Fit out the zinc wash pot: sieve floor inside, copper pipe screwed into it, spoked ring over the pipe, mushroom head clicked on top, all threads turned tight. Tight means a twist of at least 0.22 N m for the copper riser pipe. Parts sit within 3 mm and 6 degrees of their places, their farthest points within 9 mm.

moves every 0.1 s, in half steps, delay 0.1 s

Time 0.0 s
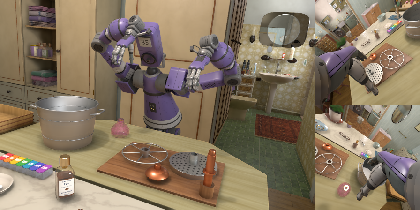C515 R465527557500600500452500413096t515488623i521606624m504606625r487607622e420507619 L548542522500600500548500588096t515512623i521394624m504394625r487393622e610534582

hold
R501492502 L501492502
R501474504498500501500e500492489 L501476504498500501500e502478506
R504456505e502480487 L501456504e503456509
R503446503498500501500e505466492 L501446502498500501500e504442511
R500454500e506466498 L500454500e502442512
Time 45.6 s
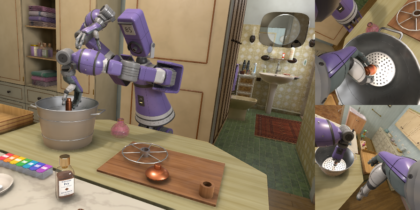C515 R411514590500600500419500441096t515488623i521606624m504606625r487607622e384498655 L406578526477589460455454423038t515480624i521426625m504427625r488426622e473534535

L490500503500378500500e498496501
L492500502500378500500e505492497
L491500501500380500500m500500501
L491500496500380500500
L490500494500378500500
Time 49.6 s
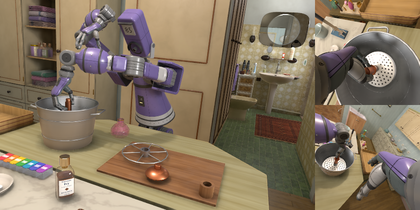C515 R411514591500600500419500441096t515488623i521606624m504606625r487607622e384499654 L404579526540589522578455544027t516475624i521434625m504431625r488435622e478529533

L502508511502624499500
L503508510502624499500
L505510509502624499500
L509510507501622497500e483514510
L509508504501622497500t498484496e484506512
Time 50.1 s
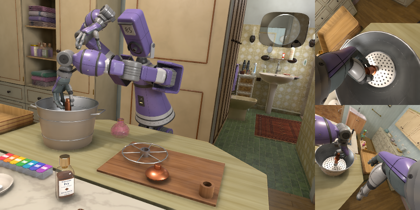C515 R411514590500600500419500441096t515488623i521606624m504606625r487607622e384499654 L404579526537590475575455451027t516475624i521434625m504432625r488435622e475533534

L509508504501624497500
L510508501501622497500
L509510499499624498500
L508508498499624498500e495502503
L509508495498624497500e498498501
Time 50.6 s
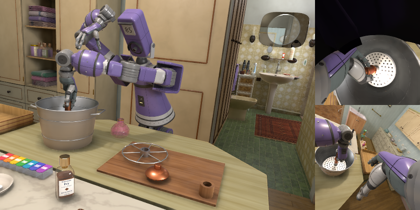C515 R411514590500600500419500441096t515488623i521606624m504606625r487607622e384499654 L405579526494589455490455411027t515475624i521434625m504431624r488435622e473535535

L506508494498620497500e500498500
L505508492499620498500t498486497i500504499m501504499e507500496
L502508492499610498500t499494499i500502500m500502500e509502495
L500508493497588499500t500501500i500499500m500499500e508500493
L500508496497556499500r500499500e504500495
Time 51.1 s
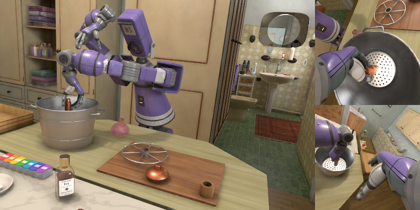C515 R411514590500600500419500441096t515488623i521606624m504606625r487607622e384498655 L405580525459589481419455462028t515476624i521434625m504432624r488435622e474534535

Lt500501500i500498500m500497500r500497500
L500506500500506500500t500501500i500497500m500497500r500496500
Lt499501500i500497500m500497500
L498502501500500500500t499501500
L499496503500482500500
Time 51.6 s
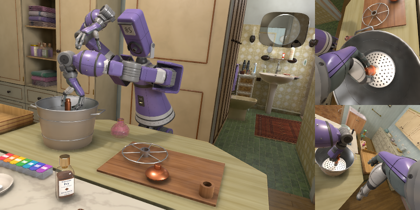C515 R411514590500600500419500441096t515488623i521606624m504606625r487607622e384499655 L405580525456589488414455477034t516479624i521431625m504428625r488431622e475534534

L498492504500456500500
L497492506500424500500
L496496509500398500500i500497500r500495500e489498509
L495500508500388500500m500499500e492498507
L492500507500384500500i500497501m500499501e492500507
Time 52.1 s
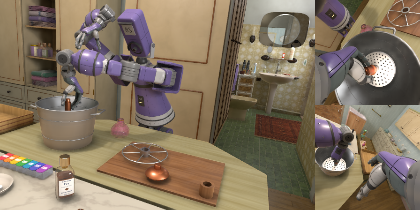C515 R411514590500600500419500441096t515488623i521606624m504606625r487607622e384498655 L405579525471589465443454432036t515479624i521429625m504427625r488429622e473535535

L492502507500384500500r500498500e495500503
L490500503500384500500t500501500
L491500501500382500500
L490500499500380500500
L492500498500382500500e512490493
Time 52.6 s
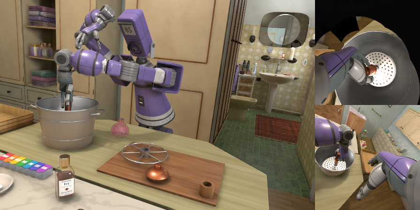C515 R411514590500600500419500441096t515488623i521606624m504606625r487607622e384499655 L404579526517589457532454417038t515480624i521427626m504426626r488426622e471534536

L492500495500382500500
L494500494500382500500
L493500492501380502500
L497500490501382513500e546486471
L502498492498388529500e576478455
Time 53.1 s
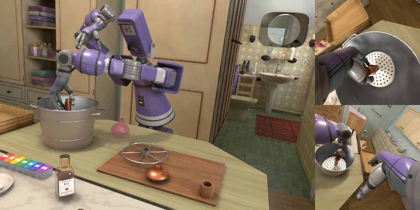C515 R411514590500600500419500441096t515488623i521606624m504606625r487607622e384499655 L403579526544589495589455489038t515480624i521427626m504426626r488426622e475533534

L509500495492396537500
L509502499484404540500i500502500m500502500r500501500
L505508501479410535500t500498500m500501499r500502500
L503516505476414530500t501492499i500505499m500503499r500504500
L502524503480424521500t500498501i500502500m500503500r500503500e482484513
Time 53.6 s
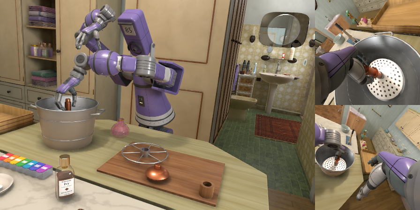C515 R411514590500600500419500441096t515488623i521606624m504606625r487607622e384499655 L404580526509599508572488569036t515479624i521428626m504428625r488427622e492527526

L499528503487436513500t500497500i500503499m500501500r500506500e464492519
L498526501493450504500t499503501i500499501r500503500
L500524500496462500500t500496500i500504500m500505500r500505500
L500510500498480501500m500504500r500505500
L500506500500492500500t500495500i500506500m500504500r500505500
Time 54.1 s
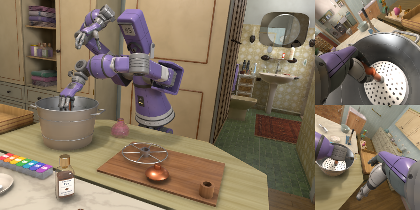C515 R411514590500600500419500441096t515488623i521606624m504606625r487607622e384499654 L403586526499600500532501595028t515475624i521432625m504432625r488434622e485525530

Lt500501500i500505500m500505500r500505500
Lt500501500i501500500r500505500
Li500499500m500504501r500505500
L501504502502502499500t500491499i500505499m500500499r500502500
L501510502t501482495i499511497m500502498
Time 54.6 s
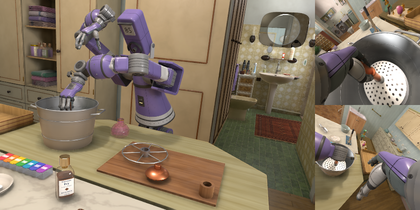C515 R411514590500600500419500441096t515488623i521606624m504606625r487607622e384499654 L403587526499600500531500595025t515475625i521435626m504436626r488441622e484526530

L500516500500504500500t502478493i500513496m501504497
L500520500500506500500t502477493i499514496m501506498
L502526499502510499500t503475492i500515495m501506498
L500532500502516496500i499515495
L502534499502524496500t503475491m500506498
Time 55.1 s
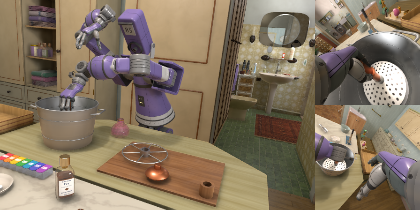C515 R411514591500600500419500441096t515488623i521606624m504606625r487607622e384499654 L403587526498600499536502593021t515473624i521437625m504436624r488441622e485526529

L502536499502534496500
L502538499502540496500
L503538501502542496500
L504538500504544495500
L503538498503542494500
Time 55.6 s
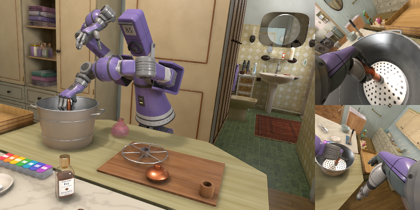C515 R411514591500600500419500441096t515488623i521606624m504606625r487607622e384499654 L403587526497600499563503577021t514473624i521437625m504436624r488441622e492528526

L503540498501542495500
L503540498501542495500
L503540498503542494500
L503540498503542494500
L503540498501542495500
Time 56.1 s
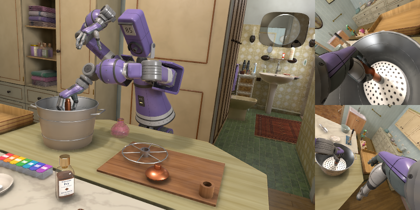C515 R411514591500600500419500441096t515488623i521606624m504606625r487607622e384499654 L403587526498600499588502548021t514473624i521437625m504437624r488441622e499531522

L505540497501542495500
L505542497501542495500
L505542497501542495500
L505542497500542493500
L504542495500542493500
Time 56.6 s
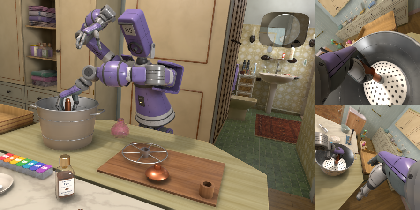C515 R411514591500600500419500441096t515488623i521606624m504606625r487607622e384499654 L404587527497600500599503513021t514473624i521437625m504437624r488441622e503535520

L504542495500542493500
L504544495500542493500
L504544495500542493500
L504544495499542494500
L504544495499542494500
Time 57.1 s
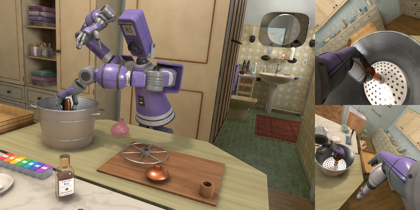C515 R411514591500600500419500441096t515488623i521606624m504606625r487607622e384499654 L404587527497600501597503476021t515474624i521437625m504437624r488441622e502541520

L504544495499542494500
L504544495499542494500
L503544494499544494500
L501544495499544494500
L501542495499544494500
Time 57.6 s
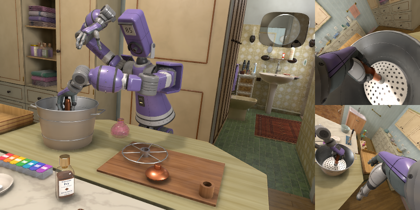C515 R411514591500600500419500441096t515488623i521606624m504606625r487607622e384499654 L404587527497600501581503442021t515473624i521437625m504437624r488441622e496546522

L501542495497542495500
L501542495497542495500
L501542495497542495500
L501542495497542495500
L501542495497530495500
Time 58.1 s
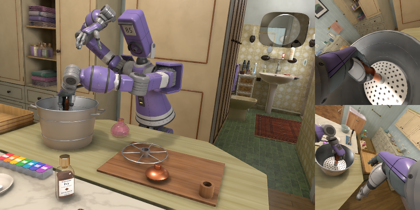C515 R411514591500600500419500441096t515488623i521606624m504606625r487607622e384499654 L405588526498600502554503416021t515473624i521437625m504437624r488441622e485547526

L501542495497514495500
hold
hold
L500532496495498496500
L500520496495494496500
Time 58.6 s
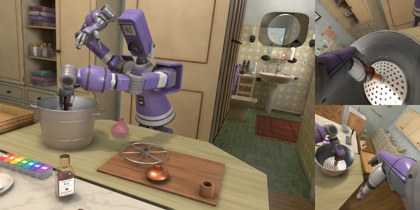C515 R411514591500600500419500441096t515488623i521606624m504606625r487607622e384499654 L405588526499600502546502411021t515473624i521437625m504437624r488441622e479547529

L500510496496494498500
L500502496498494497500
L500500496499494498500
hold
hold
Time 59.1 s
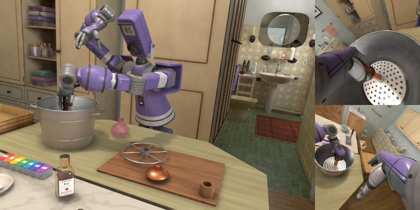C515 R411514590500600500419500441096t515488623i521606624m504606625r487607622e385499654 L405587526500600501551501414020t514472624i521437625m504436625r488441622e481547528

hold
L500500500t502482495i500512497m500506498
L500500500500498500500t501494499i500504499m500502500
L500500500500496500500t500501500i500499500m500499500
L500500500499494498500t500501500i499498500r500498500
L500490500497484499500t500501500i500498500m500498500r500497500
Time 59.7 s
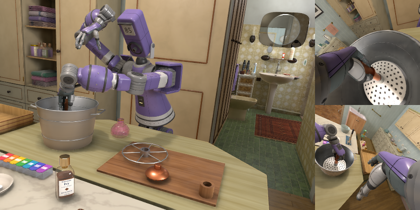C515 R411514590500600500419500441096t515488623i521606624m504606625r487607622e385499654 L405587526500600501552501415024t514474624i521436626m504435625r488441622e482547528

L500480500497466499500t500502500i500498500m500498500r500496500e539484479
L500474500498436501500t500505500i500494500m500494500r500493500e565478469
L500476500499410498500t501506500i500493500m500493500r500489500e577470469
L497478502496398489500r500489500e553450483
L493482504493396476500
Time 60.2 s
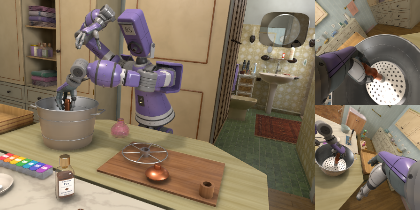C515 R411514590500600500419500441096t515488623i521606624m504606625r487607622e385498655 L405581525503600499588497453036t515479624i521428626m504428625r488431622e494542522

L489488502496392470500
L489496497501394469500i500499500
L491502493508394470500e444456535
L495502491513392471500e442464539
L497502490519394473500
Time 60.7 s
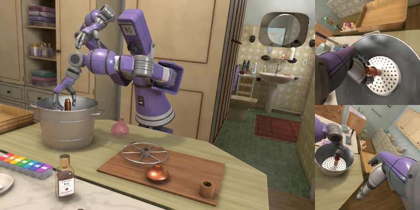C515 R411514590500600500419500441096t515488623i521606624m504606625r487607622e384499654 L403579526526595514585470543039t515481624i521426626m504426625r488426622e488527527

L499504491522394478500t500497500i500504500m500503500r500503500
L502502492513410487500t500495500i500506500m500505500r500505500
L504502495504428495500i500506500m500505500r500505500
L503500498500456500500t500496500i500505500m500505500r500505500
Li500504499m500501500r500506500
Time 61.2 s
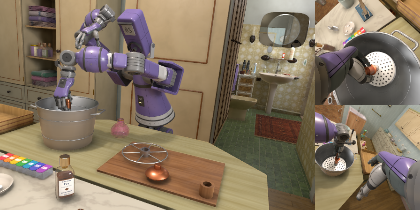C515 R411514590500600500419500441096t515488623i521606624m504606625r487607622e384499654 L403579525513589544526454585031t514477624i521431626m504431625r488431622e479525533

Lt502488498i499508498m500502499
Lt503479494i499512496m501505498
L500500500500504500500t503476493i499514496m501506498
L498504501502520499500t503480494i499513496e499500503
L498508504502542499500t502481495i499514496m500508497r500502500
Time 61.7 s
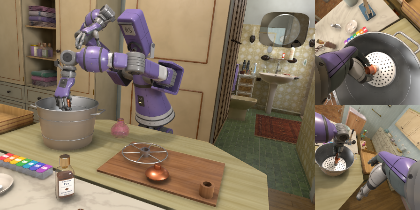C515 R411514590500600500419500441096t515488623i521606624m504606625r487607622e384499655 L403579525513589543525455586027t515474624i521432625m504431625r488436622e479525533

L496510505502574499500t501482495
L496512509502602499500i499513497
L497510511503616498500t501483495m501507498e488524500
L500510512503620498500e488518503
L503510512502620499500t501483496e489520502
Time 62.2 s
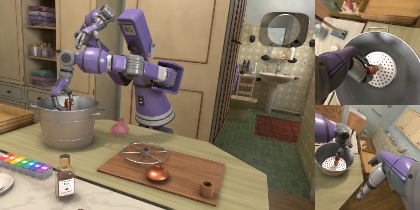C515 R411514590500600500419500441096t515488623i521606624m504606625r487607622e384498655 L403580525540589521578455543027t516475624i521433625m503432625r488438622e478528533

L505510513502620499500t500487497i500509498m501504499e488522503
L506510510502604496500t500495499i500503499m500501499e488520507
L505510509502586496500t499500500i500499500m500499500r500499500e488516507
L505510504501550497500t497501500i500498500m500497500r500498500
Lt497501500i500497500m500496500r500497500
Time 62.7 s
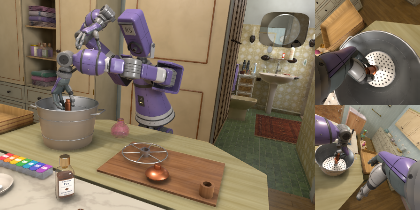C515 R411514591500600500419500441096t515488623i521606624m504606625r487607622e384499654 L404580527542589481582454465029t518477624i521433625m503432624r488437622e475531534

L502504499502504499500t498502500i500496500m500496500r500497500
Lt498503500m500497500r500497500
hold
L500500500501494502500t499501500i500497500r500497500
L501494495504462514500m500499501r500492500
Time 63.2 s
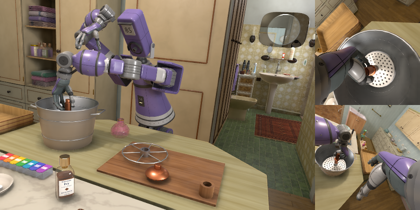C515 R411514590500600500419500441096t515488623i521606624m504606625r487607622e384499654 L404581526541589480580454462036t515480624i521429625m504427624r488433622e475532534

L503490489507430528500
L507492489507418540500e595490449
L509500495500422544500t500498500i500502500m501502500r500501500e597486457
L507508500495426542500t500495500i500503500e582484470
L504516502493432536500t500499501i500502500
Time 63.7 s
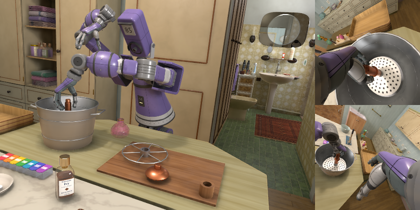C515 R411514590500600500419500441096t515488623i521606624m504606625r487607622e384499654 L405580525518598501597482517036t515479624i521427625m504427625r488427622e492530525

L502524503494442525500t500497500i500502500m500501500r500502500
L501528502495450515500t501490498i500506499m500504499r500506500
L500522500497462506500t500496500i500505500m500505500r500505500
L500516500501476502500t500497500i500504500r500505500
L500510500500486500500t500504501i500498501m500504501r500505500
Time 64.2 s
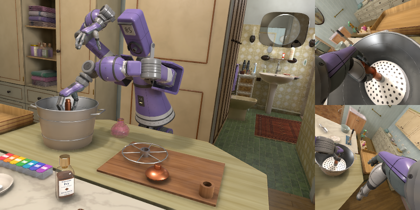C515 R411514590500600500419500441096t515488623i521606624m504606625r487607622e384499654 L405585526500600500582500558025t515473624i521433625m504432625r488433622e499529523

Li500498500m500504500r500505500
Lt500495499i500504499m500501500
Lt501483496i500510497m500503498
L500502500t501484496
L500506500502502499500t501489497i500506499
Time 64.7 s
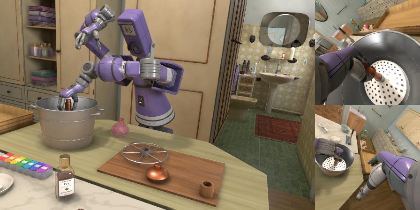C515 R411514590500600500419500441096t515488623i521606624m504606625r487607622e384499654 L405586526500600500579500561022t515472624i521434625m504435625r488438622e498529523

L499512498502504499500t501488496i499507498m500503499
L500516500500504500500t501485496i499509498m500504499
L500522500500506500500t502482495i499510497m500504499
L500526500501510497500t502480494i500511497m500505499
L500532500501518497500t502478493i500512497
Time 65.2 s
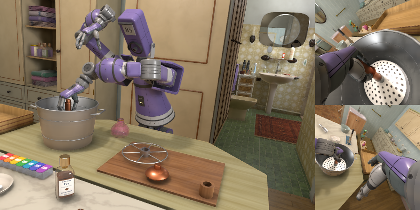C515 R411514591500600500419500441096t515488623i521606624m504606625r487607622e384499654 L405587526499600500582501558021t515471623i520435624m504436624r488438622e498530523

L502534499501528497500t502477493
L502538499502536496500
L503538501502542496500
L503540501502542496500
L501540502502532496500
